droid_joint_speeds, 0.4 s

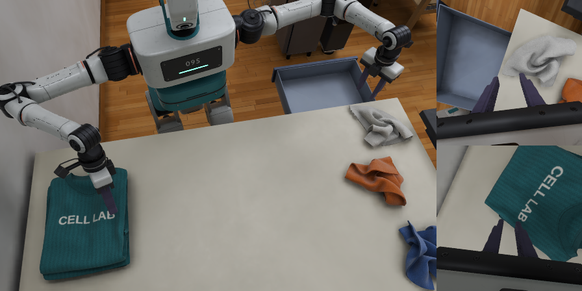R joints 123 78 -110 122 -100 84 119, 460 -381 950, 41 -12 -90, -89 -26 -38, 28. L joints 78 94 -64 89 -92 101 102, 343 610 927, 3 5 -100, 95 31 5, 50. Torso joints 280. Base. Camera 830 -144 1871, -44 14 -89, 34 94 -2

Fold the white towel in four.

[0.01, 0.00, 0.01, 0.00, 0.01, 0.01, 0.00, 0.78, 0.05, 0.12, -0.24, 0.15, 0.04, -0.20, 0.58, 0.63, -0.005, 0.000, 0.000, 0.000]
